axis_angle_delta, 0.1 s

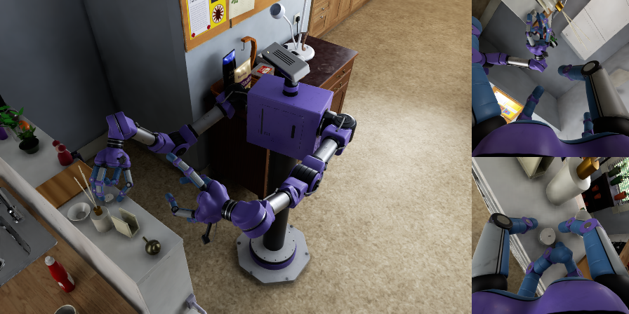R 783 -413 20, 70 20 -68, 27 -96 0, 58, tips 0 -47 179, 35 0 179, -1 30 179, 26 0 113. L 754 -86 208, -5 -99 -12, 100 -5 0, 50, tips 0 35 179, 140 0 161, 0 -35 179, -140 0 161. Camera 1283 409 1055, -62 -34 -71, -47 88 -1

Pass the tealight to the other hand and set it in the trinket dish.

right position: 0.0 0.0 0.0; gripper: 4.9; thumb: 0.0 1.0 0.0; index: 0.0 0.0 0.0; middle: 0.1 -0.6 0.0; ring: 0.0 0.0 0.0
left position: 0.0 0.0 0.0; gripper: 5.0; thumb: 0.0 -0.1 0.0; index: 0.0 0.0 0.0; middle: 0.0 0.0 0.0; ring: 0.0 0.0 0.0
